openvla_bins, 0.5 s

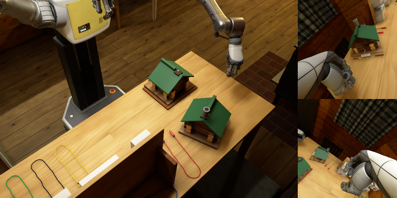R -170 -325 1068, 0 65 76, 67 57 -48, 27, tips 15 29 134, 25 72 135, 7 72 135, -11 44 71. L 415 -143 1467, 1 64 77, -10 -76 64, 16, tips 16 -34 134, 27 -65 135, 7 -67 135, -11 -46 60. Base. Camera 1194, 0 -64 -77

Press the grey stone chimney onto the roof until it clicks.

128 128 128 128 128 128 67 128 128 128 128 128 128 128 128 128 128 128 128 47 108 100 127 177 187 4 128 128 128 128 128 128 128 129 128 128 128 128 128 128 128
